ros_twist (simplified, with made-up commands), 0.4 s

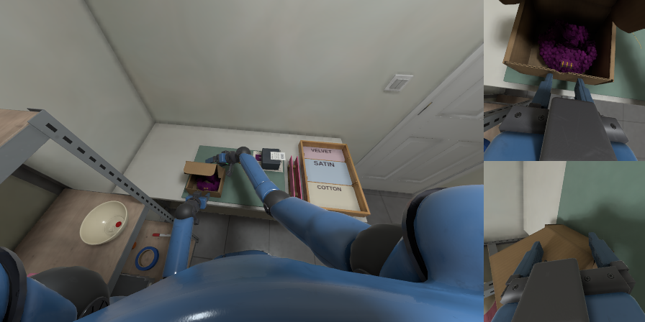R 645 85 121, 28 72 -64, 23 -70 -68, 92. L 475 157 72, 64 -16 -75, -25 -97 0, 45. Base. Head -7 55. Camera 102 -9 895, 57 -7 -82, -12 -99 0

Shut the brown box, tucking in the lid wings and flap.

right_twist: {linear: {x: -0.015, y: -0.076, z: 0.049}, angular: {x: 0.10, y: 0.43, z: -0.19}}
right_gripper: {position: 0.052}
left_twist: {linear: {x: 0.003, y: 0.059, z: 0.047}, angular: {x: 0.01, y: 0.40, z: 0.13}}
left_gripper: {position: 0.000}
cmd_vel: {linear: {x: 0.000, y: 0.000}, angular: {z: 0.000}}
head: {pan: 0.00, tilt: 0.00}
